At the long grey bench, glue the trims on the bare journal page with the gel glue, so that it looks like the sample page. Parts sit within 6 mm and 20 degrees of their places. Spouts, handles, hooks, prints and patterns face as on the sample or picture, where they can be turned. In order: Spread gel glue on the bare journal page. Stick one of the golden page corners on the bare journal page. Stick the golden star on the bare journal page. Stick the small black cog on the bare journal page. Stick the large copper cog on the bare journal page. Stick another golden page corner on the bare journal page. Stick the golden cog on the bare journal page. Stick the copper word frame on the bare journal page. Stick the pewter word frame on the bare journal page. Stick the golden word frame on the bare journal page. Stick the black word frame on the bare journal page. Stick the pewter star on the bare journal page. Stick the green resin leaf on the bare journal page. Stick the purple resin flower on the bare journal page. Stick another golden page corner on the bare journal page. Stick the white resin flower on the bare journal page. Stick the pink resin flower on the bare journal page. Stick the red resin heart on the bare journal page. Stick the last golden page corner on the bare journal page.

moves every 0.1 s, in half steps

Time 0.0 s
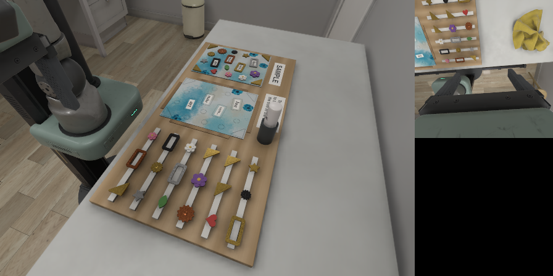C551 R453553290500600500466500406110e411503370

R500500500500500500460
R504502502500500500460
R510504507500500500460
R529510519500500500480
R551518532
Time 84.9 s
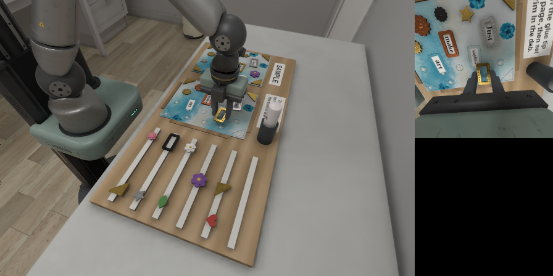C551 R514616363501600500592499460029e440510386

R496512567
R498508539
R499504520
hold
hold
hold
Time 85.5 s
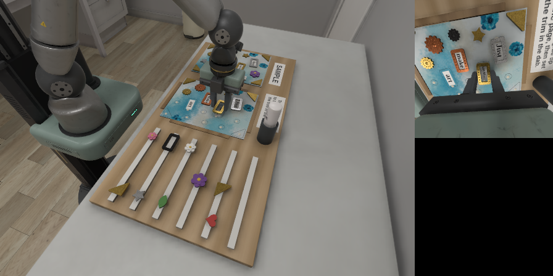C551 R513618374500600500592500460029e439510389

R499506497500502500500
R500514496
R499518497
R501514498
R500508500
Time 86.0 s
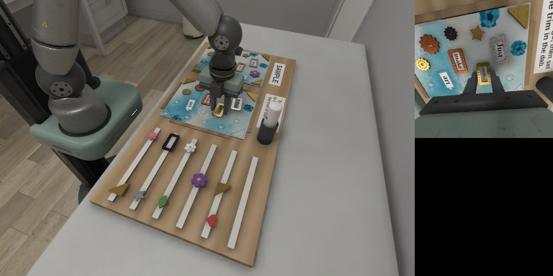C551 R513622373500600500591500459029e441510389

R500504500500500500510
R500502500500500500507
hold
hold
hold
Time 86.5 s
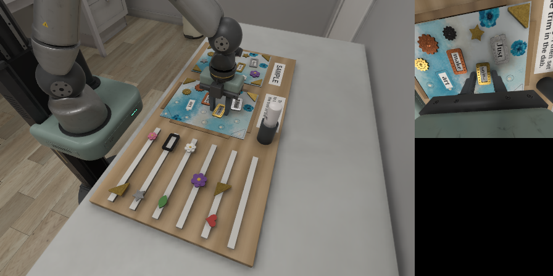C551 R513622373500600500591500459036e441511389

hold
R500498500
R500492500
R496484498
R482474482500498500500
R462468463500498500503
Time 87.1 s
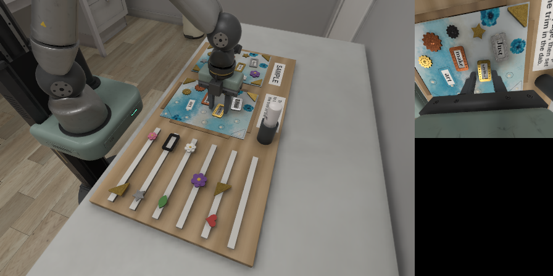C551 R512619371500600500591500459036e438509388

R441476444500496500500
R427490431
R422496423500496500500
R422500423500494500500
R423504426
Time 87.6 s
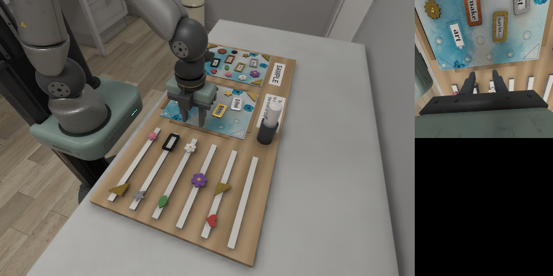C551 R492615353501600500593499463039e423504379

R427506431499496502500
R447506449499496502500
R470504470
R486502488
hold
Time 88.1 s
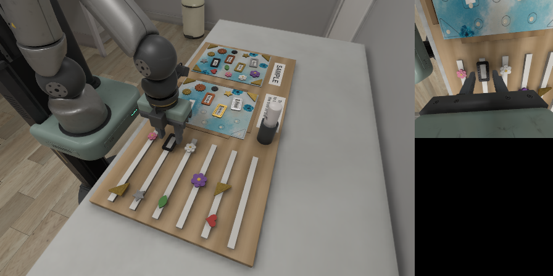C551 R480616341500600500594500465039e416503376

hold
hold
R500508500
R500518500
R502518501
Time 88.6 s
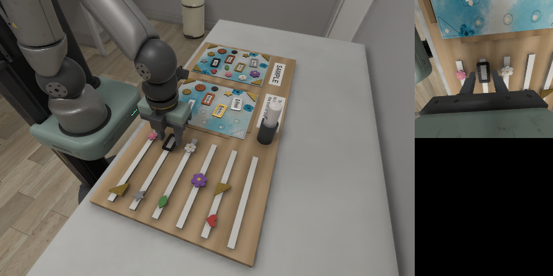C551 R480619341500600500594500465039e418503376

R502514501
R500510500
hold
hold
R500500500500498500485
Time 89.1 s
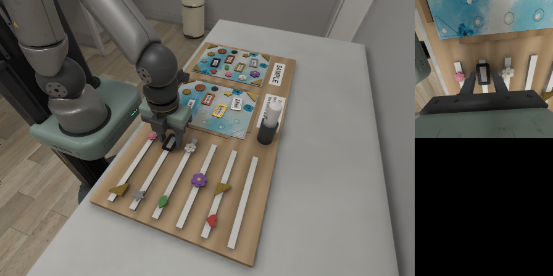C551 R480621341500600500594500465036e420503376

hold
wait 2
R500500500500500500493
R499494502500500500504
R500486504
R506478523
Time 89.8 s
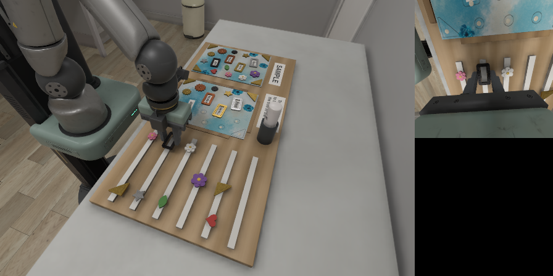C551 R480619342500600500594500466029e418503376

R514476545500498500500
R520482568500496500500
R523492585500494500500
R525498593500494500500
R525502593502494501500
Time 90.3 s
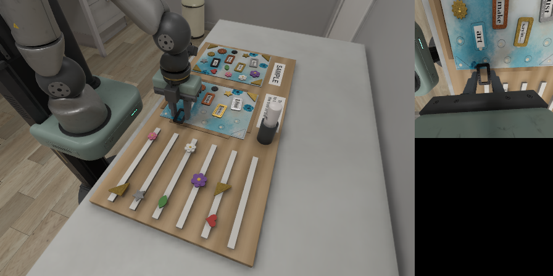C551 R486615363500600499595500470029e415503378

R525510590502494501500
R523514585501494498500
R518512563501496498500
R511508537
R504504515
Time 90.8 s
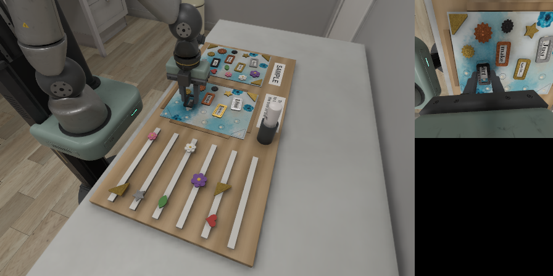C551 R491618380500600500596500474029e419503382

R500502504
hold
hold
R499508497
R499516497
R501516498
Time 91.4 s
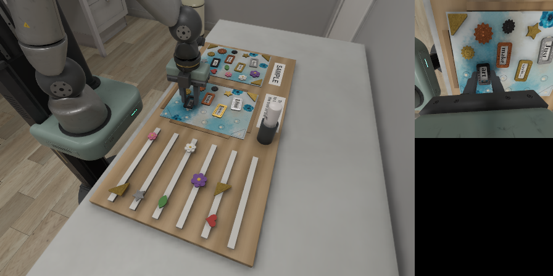C551 R491620380500600500596500474029e421504383

R500512500e510502512
R500508500
R499504502500498500510
R500502500500498500507
R500502500500500500500
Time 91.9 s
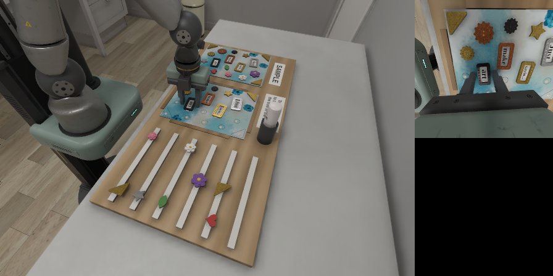C551 R491622380500600500597500474039e422504384

hold
hold
R501492498
R500482496500502500500
R492474476500508500500
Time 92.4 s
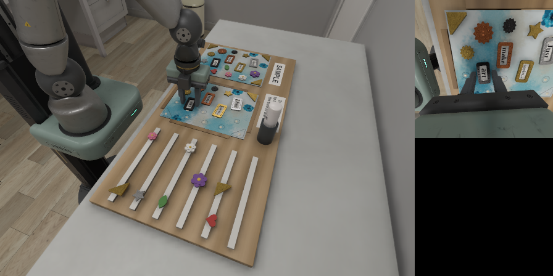C551 R491620380500600500596500473036e421504383

R484470452500516500500
R476476423500526500500
R471488405500532500500
R467496399500536500500
R467500399500536500500
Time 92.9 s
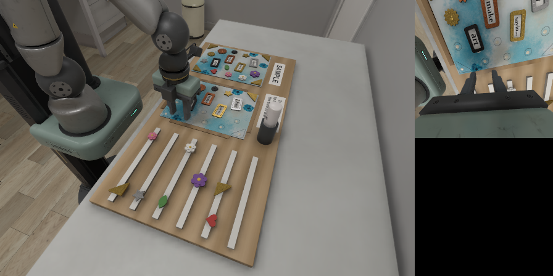C551 R484615359501600501587500450036e413502377

R467502399499534502500
R468500397499534502500
R468500397498536499500
R468500397498536499500
R468500397499534502500
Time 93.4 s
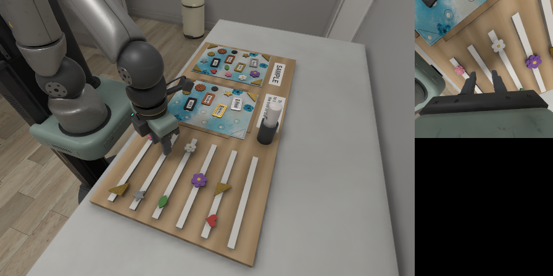C551 R475615333501600500568500426036e416503374

R467502399499534502500
R466504401498534499500
R470506407498532499500e557516484
R478506431499524502500
R488504461499514502500
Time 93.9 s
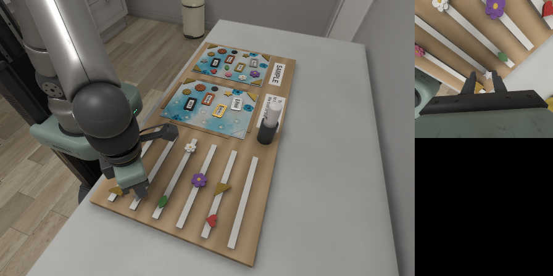C551 R467616307500600500541500409036e429506370

R494502481
hold
hold
hold
R502508501500498500500
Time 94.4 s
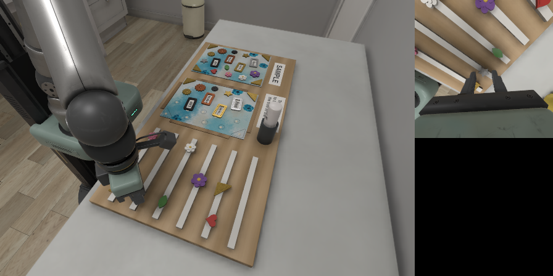C551 R466617303500600500538500408036e431507369

R499516502500496500500
R499518502
R499514502
R502510501
hold
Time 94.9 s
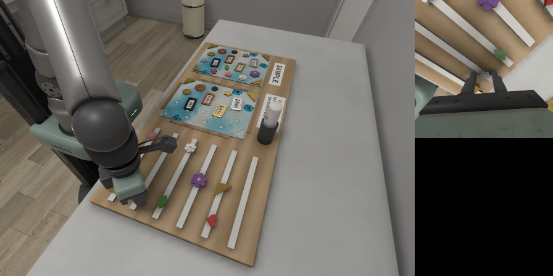C551 R466620304500600500540500408036e433507369

hold
R500500500500500500485
hold
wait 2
R500498500500500500493
R500494500500500500504
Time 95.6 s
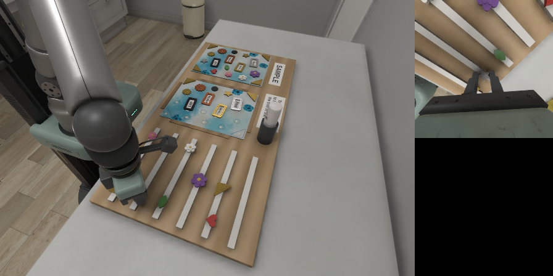C551 R466620304500600500540500408026e433507369

R500486504
R504478524500498500500
R508476551500496500500
R513482578500494500500
R517492597500494500500
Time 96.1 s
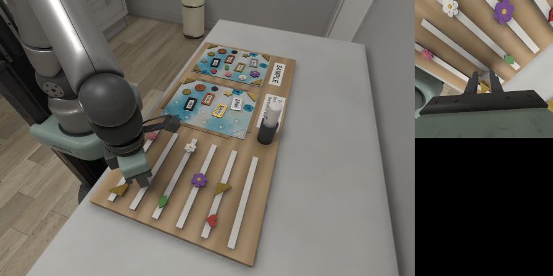C551 R467615314500600500542500409026e422504373

R517498605500494500500
R517500605502492501500
R518500607503492499500
R517500606503494499500
R517500605500494500500
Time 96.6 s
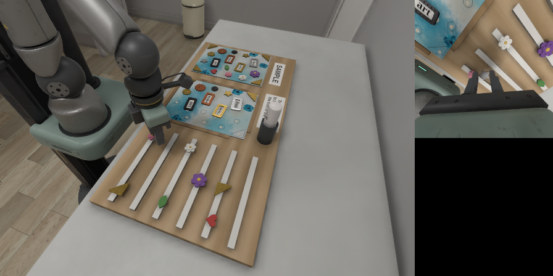C551 R473615343500600500548500412026e407502374

R519500605500492500500
R517502606502492501500
R517504605502494501500
R518510603502494501500
R517514597503494499500
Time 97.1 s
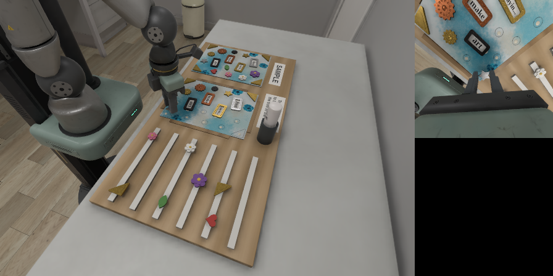C551 R478616372500600499554500416026e407502376

R512512571501496498500
R506508541500496500500
R505504518502498501500
hold
hold
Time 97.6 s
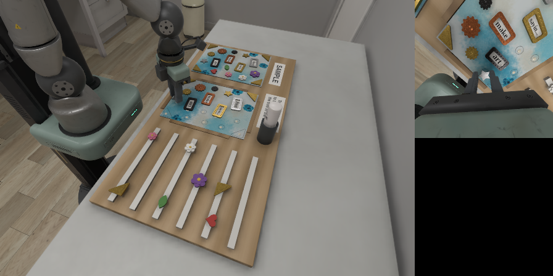C551 R480618383500600500556500417026e410502379

hold
R501508498
R501516498
R501516498
R500514500
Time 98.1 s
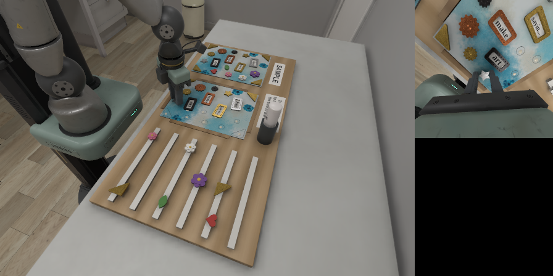C551 R480621383500600500556500417026e412502380

hold
R502504501500500500510
R502502501500500500507
hold
hold
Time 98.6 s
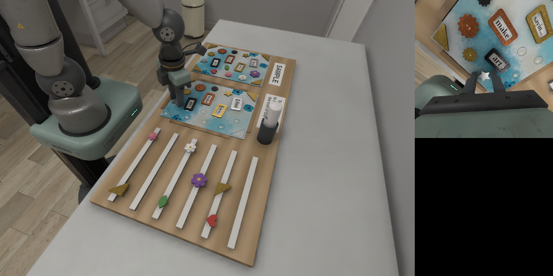C551 R480622383500600500556500417033e413502380

R500498500
R501492498
R501484494
R500474473500494500500
R499470448500488500494
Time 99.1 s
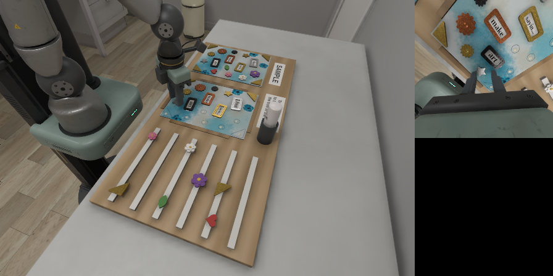C551 R480618379500600500558500419033e410502379

R500478420500482500500
R501488398500478500500
R499496390500476500500
R499500390498476499500
R501500389498476499500
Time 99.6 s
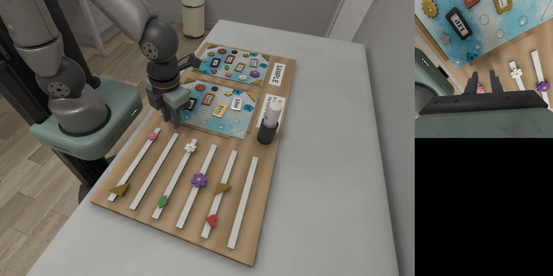C551 R480615351500600500574500433027e411502376

R501500389500476500500
R501500389500476500500
R501500389498476499500e562512497
R500500388498476499500
R500502391498476499500
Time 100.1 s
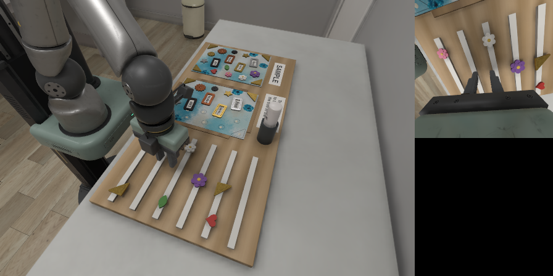C551 R480615320500600501587500451027e426505374

R500504391498476499500
R501506398497476501500
R500506424500484500500
R501504458500490500500
R500502482
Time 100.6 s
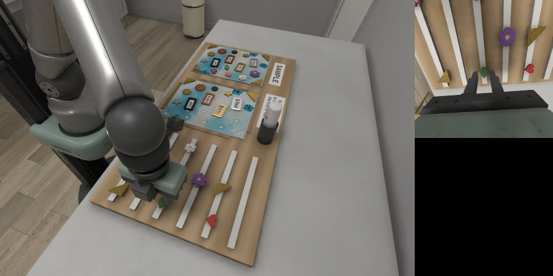C551 R479616300500600501594500466027e440510366

hold
hold
hold
R500508500500502500500
R499516502500504500500
R499518502500504500500
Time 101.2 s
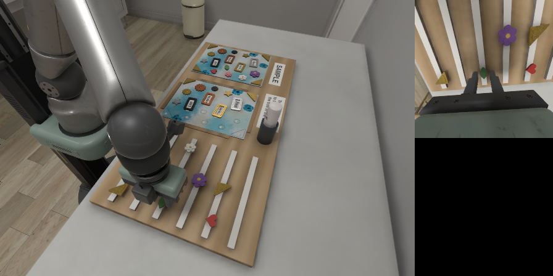C551 R479619300500600500593500464027e441511365

R499516502
R500510500
hold
hold
R500500500500500500485
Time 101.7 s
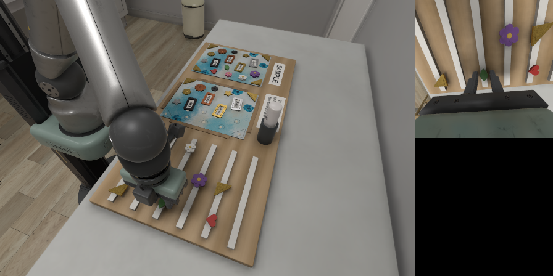C551 R479621300500600500593500463027e442511365

hold
hold
hold
R500496500500500500494
R500490500
R505482512
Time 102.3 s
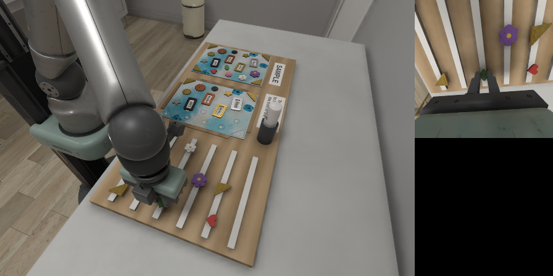C551 R479619300500600500593500463016e441511365

R510476534500496500500e480488526
R517478560500490500500
R525488581500488500500
R527496594500486500500
R527498598500486500500
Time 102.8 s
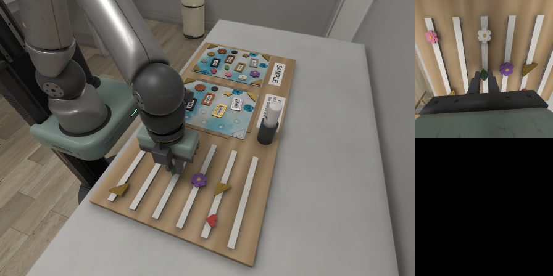C551 R486615320500600500596500473016e433507373

R528500596502486501500
R528500596502486501500
R528500596500486500500
R528500596500486500500
R528502596500486500500
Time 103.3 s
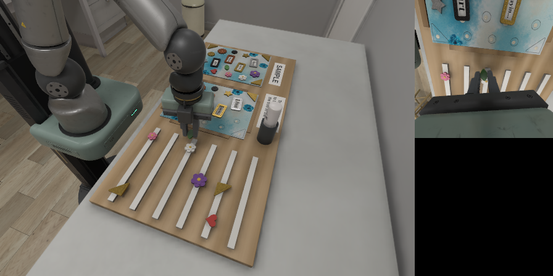C551 R494615347500600499599500486016e427505378

R528502596503486499500
R526506596503486499500
R527512594500486500500e513504529
R524514579500488500500
R515510552500492500500
